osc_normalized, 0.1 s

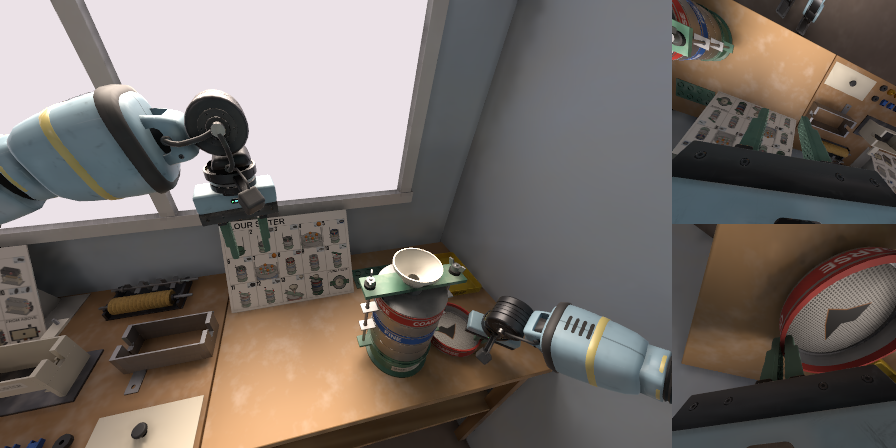R 479 -416 32, 31 -16 -94, 47 88 0, 5. L 424 154 422, 0 1 -100, -38 93 1, 42. Base. Camera 104 1 697, 82 1 -57, 1 -100 0

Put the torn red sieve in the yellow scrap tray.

[0.000, 0.000, 0.000, 0.000, 0.000, 0.000, 0.99, 0.000, 0.000, 0.000, 0.000, 0.000, 0.000, 0.23, 0.000, 0.000, 0.000]
